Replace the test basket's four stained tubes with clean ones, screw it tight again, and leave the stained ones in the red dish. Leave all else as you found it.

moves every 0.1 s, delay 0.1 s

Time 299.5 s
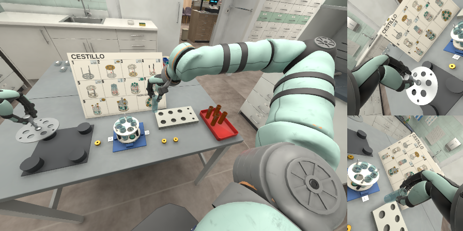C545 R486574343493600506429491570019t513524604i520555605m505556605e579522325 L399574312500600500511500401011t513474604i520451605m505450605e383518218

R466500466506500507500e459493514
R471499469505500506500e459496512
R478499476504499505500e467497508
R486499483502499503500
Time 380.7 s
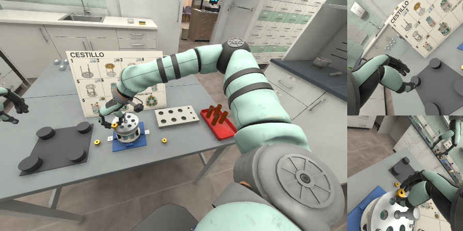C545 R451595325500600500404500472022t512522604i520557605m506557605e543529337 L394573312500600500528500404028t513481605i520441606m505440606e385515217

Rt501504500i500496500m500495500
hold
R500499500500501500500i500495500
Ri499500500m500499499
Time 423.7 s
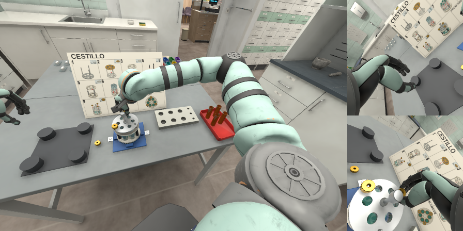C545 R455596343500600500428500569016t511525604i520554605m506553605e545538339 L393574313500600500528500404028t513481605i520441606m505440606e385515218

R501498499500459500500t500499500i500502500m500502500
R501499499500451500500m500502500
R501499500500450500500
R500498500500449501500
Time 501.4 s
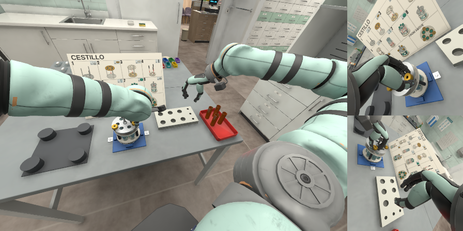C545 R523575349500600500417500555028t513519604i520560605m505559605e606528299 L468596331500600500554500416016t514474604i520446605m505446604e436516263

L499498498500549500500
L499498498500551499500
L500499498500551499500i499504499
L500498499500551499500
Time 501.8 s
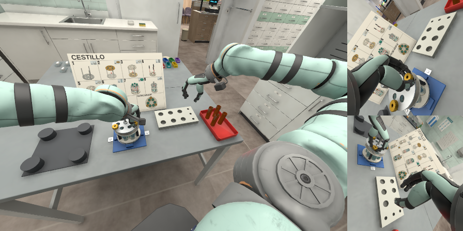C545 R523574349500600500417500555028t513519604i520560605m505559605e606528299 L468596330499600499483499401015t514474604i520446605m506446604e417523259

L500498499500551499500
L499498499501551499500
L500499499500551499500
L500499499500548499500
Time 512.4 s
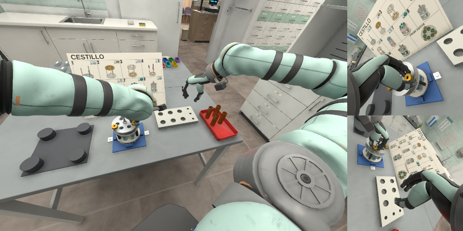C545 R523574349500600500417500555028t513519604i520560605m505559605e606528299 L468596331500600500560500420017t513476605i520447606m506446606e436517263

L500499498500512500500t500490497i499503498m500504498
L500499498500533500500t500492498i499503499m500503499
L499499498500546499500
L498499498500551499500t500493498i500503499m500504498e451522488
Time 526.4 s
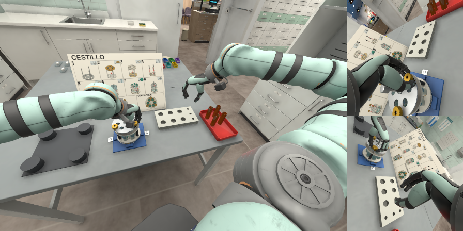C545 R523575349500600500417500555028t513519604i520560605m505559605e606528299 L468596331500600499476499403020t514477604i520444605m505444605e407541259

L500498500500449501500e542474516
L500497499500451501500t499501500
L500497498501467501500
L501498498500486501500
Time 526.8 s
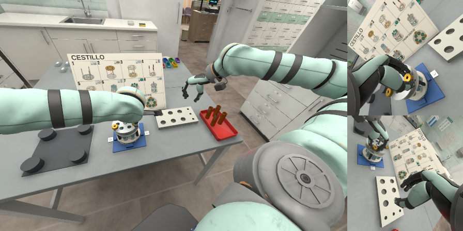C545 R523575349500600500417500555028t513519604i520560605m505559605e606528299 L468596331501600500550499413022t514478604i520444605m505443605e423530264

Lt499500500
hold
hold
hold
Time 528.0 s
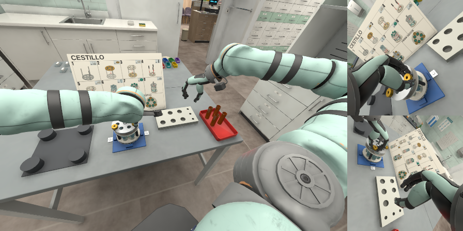C545 R523575349500600500417500555028t513519604i520560605m505559605e606528299 L468596331499600499530500405016t513474604i520446605m505445605e418533263

L499498499501551499500t499491498i500505499m500505499
L500498499501551499500
L499499500500551499500
L499498500500551499500
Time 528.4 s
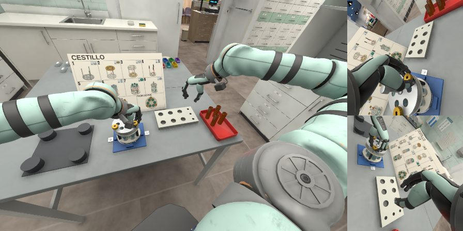C545 R523575349500600500417500555028t513519604i520560605m505559605e606528299 L468596331499600499455499411015t514474604i520447605m505446605e406544258

L499498500500551499500
L500499500500547499500
L501499499501530499500
hold
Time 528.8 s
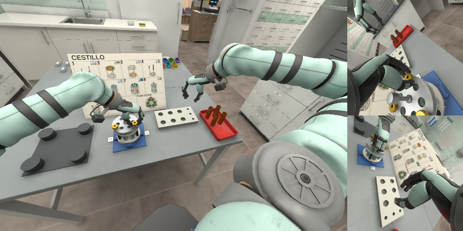C545 R523575349500600500417500555028t513519604i520560605m505559605e606528300 L468596331499600500406499465015t514474604i521447605m505447605e411556261

hold
hold
L500498499499499500500t499495498i499502499m500502499
L500498499499495500500t500499500i500500501m500501500
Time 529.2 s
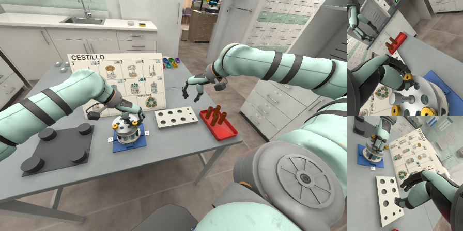C545 R523575349500600500417500555028t513519604i520560605m505559605e606528300 L468596331500600501404500474015t514474604i521447605m505446605e413557262

L500498499500477500500t500501500i500499500m500499500
L500498499500459500500t500501500i500498500m500498500
L500499498501451500500t500501500i500498500m500497500
L501499497501450500500t500501500i500498500
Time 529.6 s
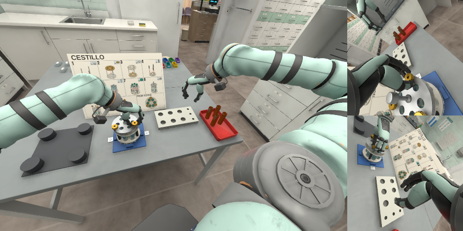C545 R523575349500600500417500555028t513519604i520560605m505559605e606528299 L468596331499600499418499443019t514477605i521445605m505446605e407553259

L501498497500450499500
L501498498500450499500
L501498500500449500500t499501500
L500498500500449501500
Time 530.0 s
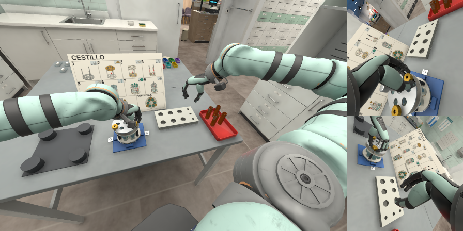C545 R523575349500600500417500555028t513519604i520560605m505559605e606528299 L468597331500600499480499402022t514478605i521444605m505443605e408538259

L500497499501449501500e544476516
L500497499501452501500
L500497498500470501500
hold
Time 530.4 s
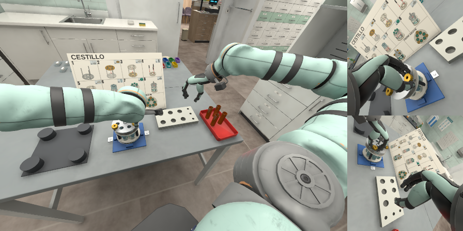C545 R523574349500600500417500555028t513519604i520560605m505559605e606528299 L468596331501600500552500415022t513478605i521443605m505443605e425528264

L499499498
hold
hold
hold
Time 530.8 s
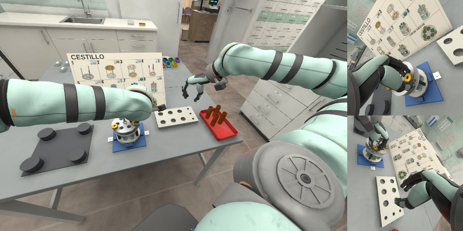C545 R523574349500600500417500555028t513519604i520560605m505559605e606528299 L468596331500600500559500419022t513478605i521443605m505443605e428527265

Lt500494500i499505500m500505500
hold
Lt500497499i500502499m500501499
L500498498500504500500t500494498i500502499m500502498
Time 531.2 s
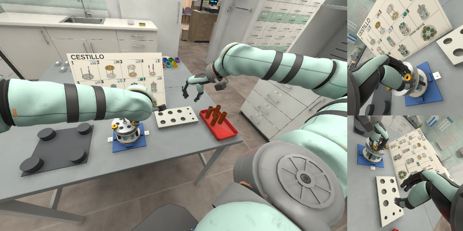C545 R523574349500600500417500555028t513519604i520560605m505559605e606528299 L468596331500600500559500419017t513476605i520446606m505446606e428527265

L500499498500522500500t500490497i499504499m500504498
L499499498500541500500t500489497i499505499m500505498
L498498498500549499500m500505498e458522486
L498498499500551499500
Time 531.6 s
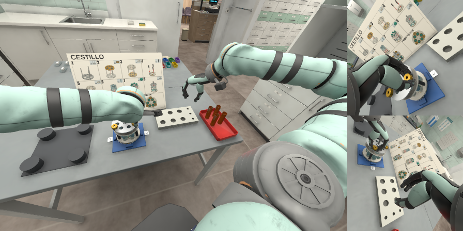C545 R523574349500600500417500555028t513519604i520560605m505559605e606528299 L468596331499600499531500405015t513474604i520447605m505446605e419531263

L499499499501551499500
L500499499501551499500
L499498500500551499500
L499498500500551499500
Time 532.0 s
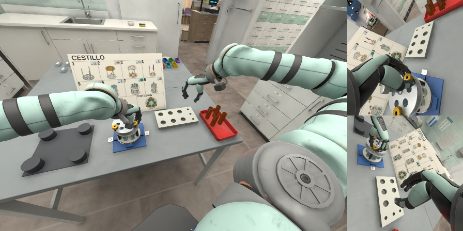C545 R523575349500600500417500555028t513519604i520560605m505559605e606528300 L468597331499600499456499410015t514474604i520447605m505446604e406542258

L499498500501551499500
L500498500501548499500
L501498499500530499500
L501498499500511499500
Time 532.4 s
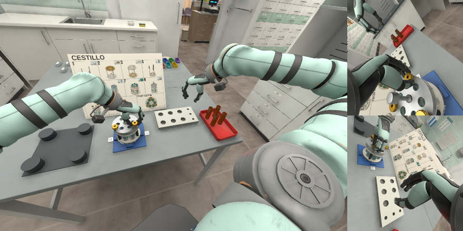C545 R523575349500600500417500555028t513519604i520560605m505559605e606528300 L467596331499600500406499465015t514474604i520447605m505447604e411555261

hold
L500498498
Lt498493498i499504499m500503500
L500498499500499500500t499497500i500501500m500501500
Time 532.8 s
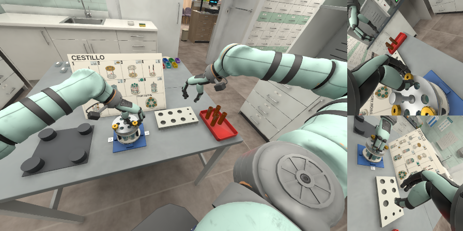C545 R523575349500600500417500555028t513519604i520560605m505559605e606528299 L468597331500600500403500474015t514474604i520447605m505447604e413556262

L501498499500495500500t500501500i500499500m500499500
L500498499500477500500t500501500i500499500
L500499498500459501500t500501500i500498500m500498500
L500499497500451500500i500498500
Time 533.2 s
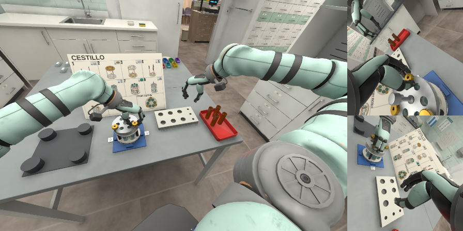C545 R523575349500600500417500555028t513519604i520560605m505559605e606528299 L468596331500600500409500459019t514477605i520445606m505446605e410554260

L501498497501450499500
L501498498501450499500t500501500
L501498499500450500500i500499500
L500498499500449500500
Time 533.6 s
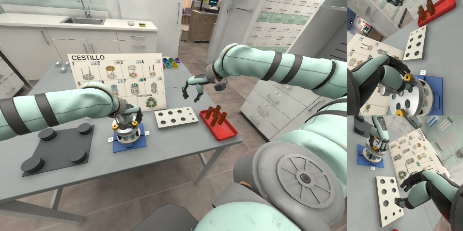C545 R523575349500600500417500555028t513519604i520560605m505559605e606528300 L468597331500600500462500408021t514477605i520444606m505444605e407539258

L500497499500449500500
L500498499500449501500t499500500e547476516
L500498499500452501500
L500497499501470501500m500499500
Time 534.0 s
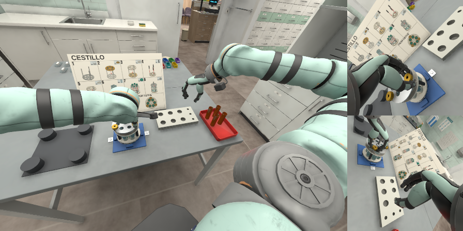C545 R523575349500600500417500555028t513519604i520560605m505559605e606528299 L468597331501600499536499407022t514478605i520443606m505444605e422527263

hold
hold
hold
hold
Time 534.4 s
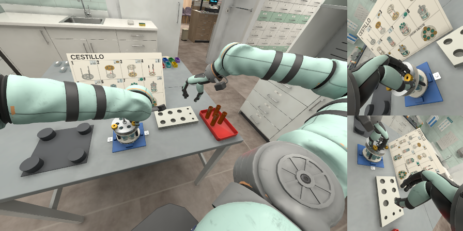C545 R523574349500600500417500555028t513519604i520560605m505559605e606528299 L468596331500600500559500420022t513478605i520443606m505443605e429524265

hold
Lt499495500i500506500m500504501
hold
Lm500505500
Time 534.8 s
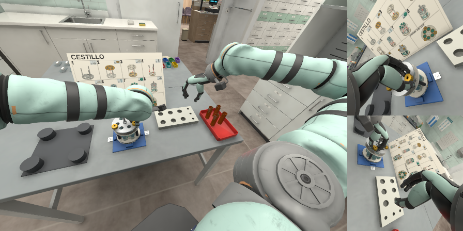C545 R523574349500600500417500555028t513519604i520560605m505559605e606528299 L468596331500600500559500420020t513477605i520444606m505444605e429524265

L500499498500504500500t500495498i499501499m500501498
L500499498500522500500t501491497i499503499m500502498
L499498498500541500500
L498498498500549500500t500490497i499504498m500504498
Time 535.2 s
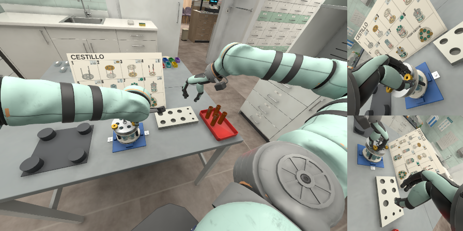C545 R523574349500600500417500555028t513519604i520560605m505559605e606528299 L468596331500600500547500412016t513475605i520447605m505445605e425526264

L498499498500551499500m500505498
L499499499500551499500
L499498500500551500500
L499498500501551500500
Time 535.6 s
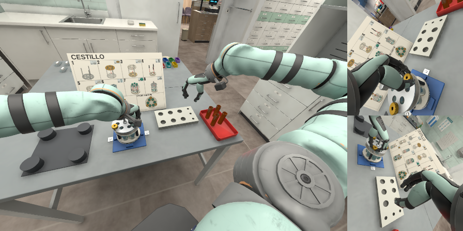C545 R523574349500600500417500555028t513519604i520560605m505559605e606528299 L468596330500600499474499403015t514474604i520447605m505446605e409536259

L498498500501551499500
L498498500500551499500t497490497
L500498500500548498500
L501498500500530498500
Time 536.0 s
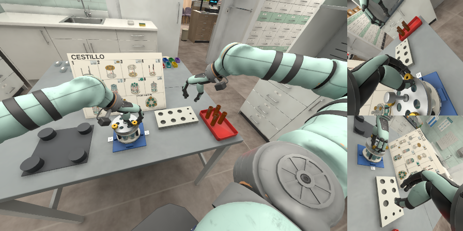C545 R523574349500600500417500555028t513519604i520560605m505559605e606528299 L468596331498600500414499449015t515474604i520447605m505446605e408551260

L501498499500511499500
L500498499
hold
hold
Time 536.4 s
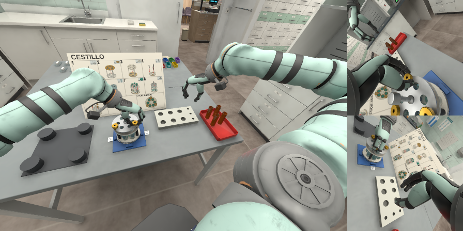C545 R523574349500600500417500555028t513519604i520560605m505559605e606528299 L468596331500600500403500474015t514474604i520447605m505446605e413555262

hold
L500498499500499500500t498495498i500502499m500502499
L500498499500495500500t500499500i500501500m500501500
L500498499500477501500t500501500i500499500m500499500
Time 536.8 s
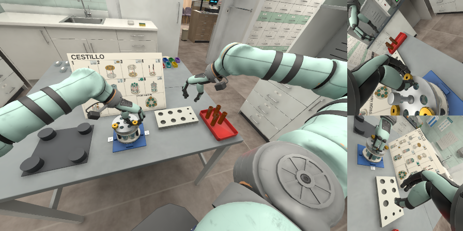C545 R523574349500600500417500555028t513519604i520560605m505559605e606528299 L468596331500600500404500472016t514474604i520447605m505445605e413555262

L500498499500459501500t500501500i500498500m500498500
L500498498501451500500t500501500
L500498498501450499500m500499500e497456495
L501498498501450499500
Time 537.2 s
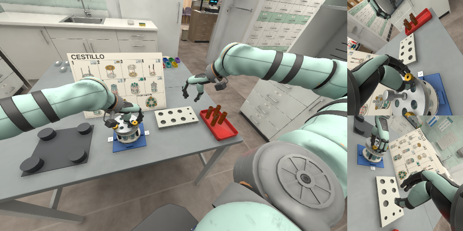C545 R523574349500600500417500555028t513519604i520560605m505559605e606528299 L468596331499600499437499422020t514477605i520445605m505444605e406546258

L501498498500449500500m500501500
L501498499500449500500
L500497499501449500500t499501500
L500498499501449501500m500499500
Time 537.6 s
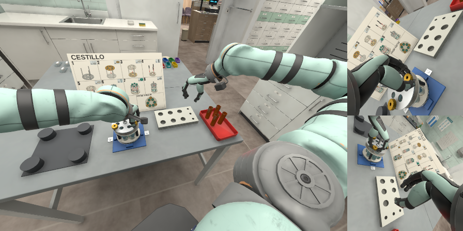C545 R523574349500600500417500555028t513519604i520560605m505559605e606528299 L468596331501600499509499400020t514477605i520445605m505444605e414529260

L500498499500453501500m500499500
L501497499500470501500
L501498498
Li500499501
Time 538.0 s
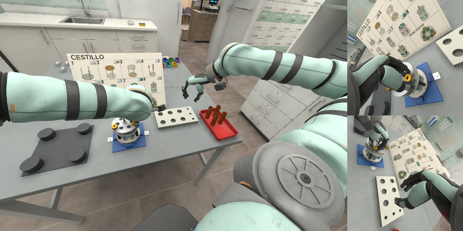C545 R523574349500600500417500555028t513519604i520560605m505559605e606528299 L468596331500600500559500420021t513478605i520445605m505443605e430523264

hold
hold
hold
Lt499495500i500505500m500504501
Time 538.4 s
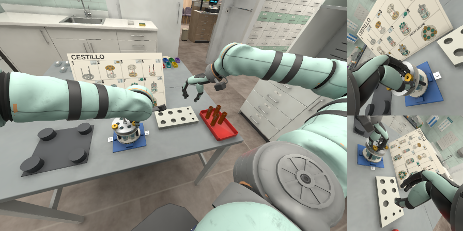C545 R523574349500600500417500555028t513519604i520560605m505559605e606528299 L468596331500600500559500420022t513478605i520444606m505443605e431522265

hold
Lt499498500i500502500m500502500
L499498498500504500500t500496499i500502499m500501499
L499499498500522500500t501491497i499504498m500503497
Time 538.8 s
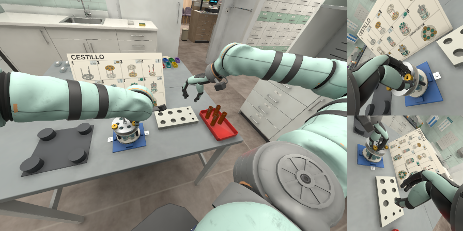C545 R523574349500600500417500555028t513519604i520560605m505559605e606528299 L468596331500600500559500419017t513476605i520447606m505445606e431522265

L500499498500541499500t501489496i499505498m500505497
L499498498500549499500
L498498498500551500500i499505499e462524488
L498498499500551500500
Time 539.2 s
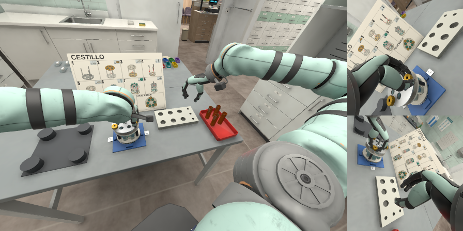C545 R523574349500600500417500555028t513519604i520560605m505559605e606528299 L468596330500600499502499400015t515474604i520447605m505446604e417528261

L499498499501551499500t498491498m500505499
L499498500501551499500
L498498500500551499500
L499498500500551499500
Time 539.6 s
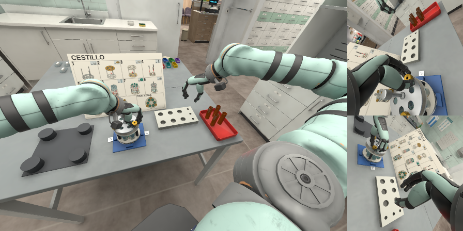C545 R523575349500600500417500555028t513519604i520560605m505559605e606528300 L468596331498600500432499427015t515475604i520448605m505447605e406541258

L499499500500548498500
L500499500500530498500t497489497
L500499500500511499500
L500498499
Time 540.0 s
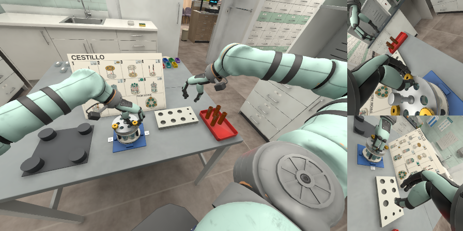C545 R523575349500600500417500555028t513519604i520560605m505559605e606528299 L468596331500600500404500473015t515474605i520448605m505446605e412554262

hold
Lt497492498i500504499m500503499
L499499499500499500500t499497500i500501500m500501500
L500499499500494500500t500501500i500499500m500499500
